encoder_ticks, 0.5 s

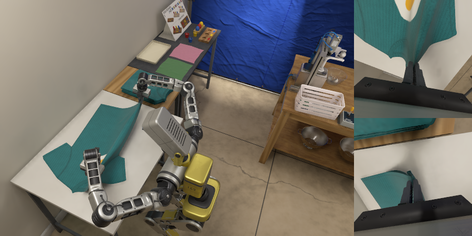R joints 131 56 -118 82 -72 92 -74, 493 -366 141, 14 2 -99, -98 -10 -15, 5. L joints 135 53 -115 105 -69 90 -37, 430 252 142, 14 2 -99, -98 -10 -14, 4. Torso joints 227. Base. Camera -224 756 1385, 25 -64 -73, -91 -41 4
3534,2683,706,2978,1231,3093,1206,5,3586,2646,736,3240,1269,3077,1626,4,227,0,0,2048

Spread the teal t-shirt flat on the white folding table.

3551,2630,734,2904,1238,3115,1216,6,3592,2590,747,3096,1270,3092,1515,0,227,0,0,2048
